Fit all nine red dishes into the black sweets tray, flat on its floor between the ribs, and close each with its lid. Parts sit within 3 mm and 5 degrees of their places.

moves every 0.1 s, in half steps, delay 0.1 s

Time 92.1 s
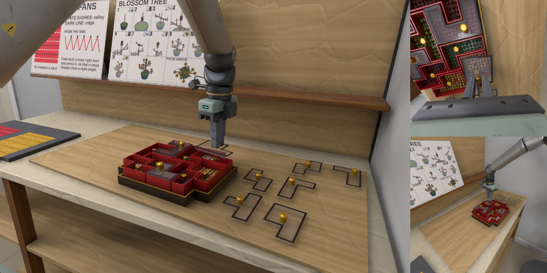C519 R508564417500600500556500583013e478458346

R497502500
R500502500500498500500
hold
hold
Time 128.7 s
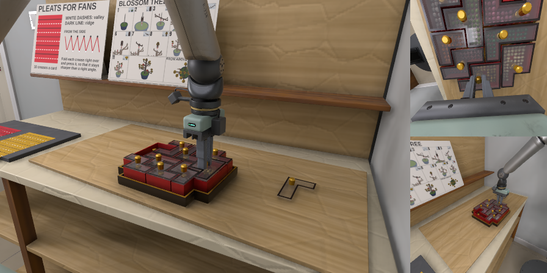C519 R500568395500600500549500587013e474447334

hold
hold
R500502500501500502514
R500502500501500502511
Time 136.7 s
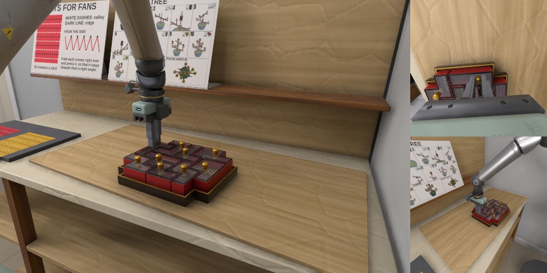C519 R464569431500600500549500587013e460458357

hold
hold
R500494500
R500482500
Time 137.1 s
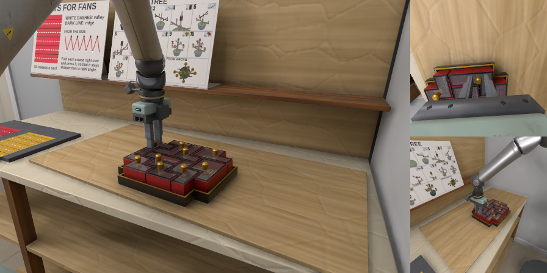C519 R464569431500600500549500587024e460458357

R500462500
R499442498
R496426493500500500540
R493416482500500500540
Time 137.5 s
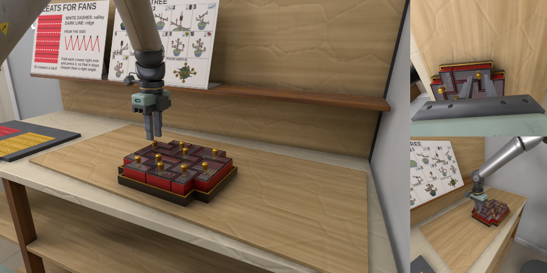C519 R464561431500600500549500587024e459455354

R488414473500500500540
R485420466500500500540
R483436467498500501540
R488456476
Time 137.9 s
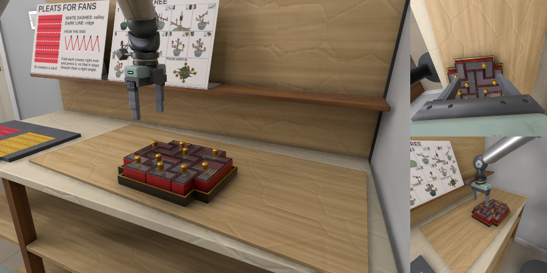C519 R462543425500600500549500587101e456445343

R495478488
R499492496
hold
R500500500
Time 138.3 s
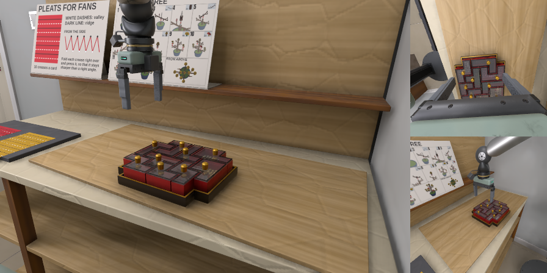C519 R460537422500600500549500587110e454442339

hold
hold
hold
hold
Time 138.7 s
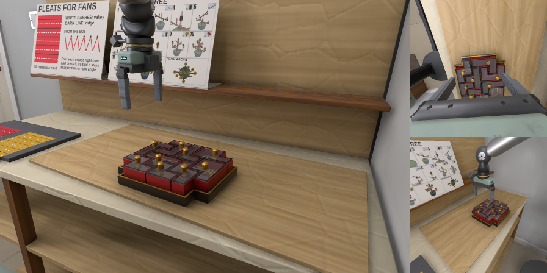C519 R460536422500600499549501587110e454442339

hold
hold
hold
hold
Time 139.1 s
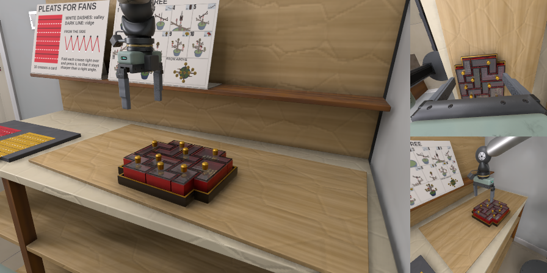C519 R460536422500600499549501587110e454442339

done
